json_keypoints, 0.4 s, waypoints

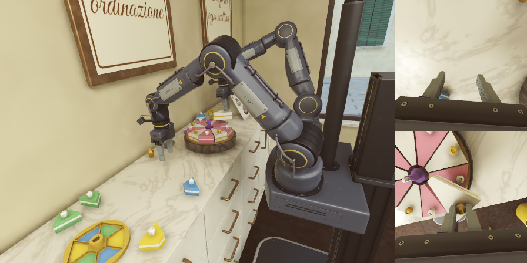R 451 -229 180, -6 -5 -100, -13 -99 5, 18. L 548 220 111, 1 -1 -100, 13 -99 1, 60. Base. Camera 43 817 516, 46 -80 -38, -88 -47 -8
{"right": {"points": [458.0, -223.8, 299.6, 453.8, -210.8, 178.9, 448.9, -248.1, 180.9]}, "left": {"points": [547.1, 220.8, 231.3, 553.2, 180.3, 111.7, 542.7, 259.3, 110.9]}, "base": [0.0, 0.0, 0.000]}

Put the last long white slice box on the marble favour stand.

{"right": {"points": [450.0, -195.4, 285.9, 443.1, -184.7, 165.3, 440.8, -218.5, 167.2]}, "left": {"points": [544.8, 346.9, 215.8, 545.2, 306.3, 96.1, 544.8, 386.0, 95.6]}, "base": [0.1, 0.1, 0.000]}
